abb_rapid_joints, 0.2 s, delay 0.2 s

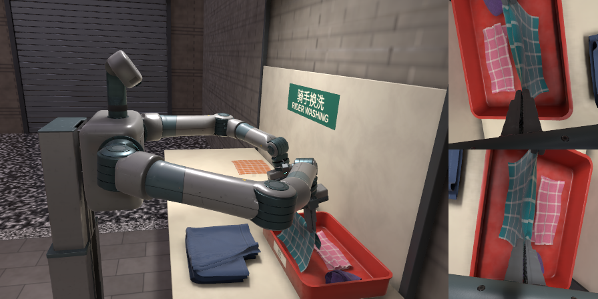R joints 86 34 -90 91 -103 73 -32, 729 -161 177, 27 12 -95, 96 0 28, 3. L joints 89 19 -94 85 -103 73 -23, 729 29 177, 27 -12 -95, -96 0 -28, 3. Torso joints 753. Base. Camera 181 -1088 775, 21 93 -29, 98 -21 4
T_ROB_R: MoveAbsJ [86.0,34.4,-90.0,91.2,-103.4,73.2,-32.4], vmax, fine, tool0;
T_ROB_R: g_MoveTo 2.9;
T_ROB_L: MoveAbsJ [88.7,19.4,-94.2,85.0,-103.3,72.6,-23.1], vmax, fine, tool0;
T_ROB_L: g_MoveTo 2.5;
Set_torso [752.8];
Set_base [0.0,0.0,0.0];

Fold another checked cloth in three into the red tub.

T_ROB_R: MoveAbsJ [85.8,33.1,-89.8,87.4,-102.4,73.0,-34.9], vmax, fine, tool0;
T_ROB_R: g_MoveTo 1.6;
T_ROB_L: MoveAbsJ [88.3,18.5,-93.8,81.4,-102.1,72.3,-25.4], vmax, fine, tool0;
T_ROB_L: g_MoveTo 4.0;
